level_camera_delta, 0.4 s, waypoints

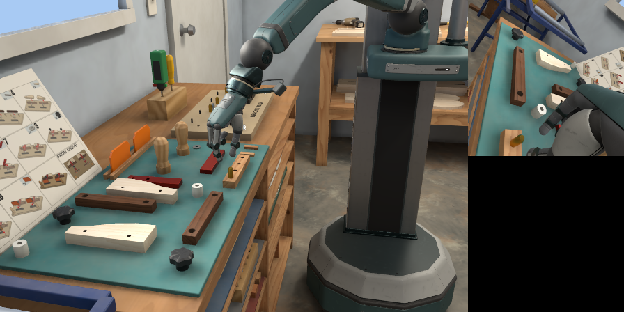R -31 401 961, 0 100 1, -76 0 -65, 11, tips 15 28 124, 15 66 126, 7 43 74. Base. Camera 1284, -1 39 92, 100 3 0

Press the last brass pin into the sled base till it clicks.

R508502488500498500501t500500500i500499499m500500500 B500500500
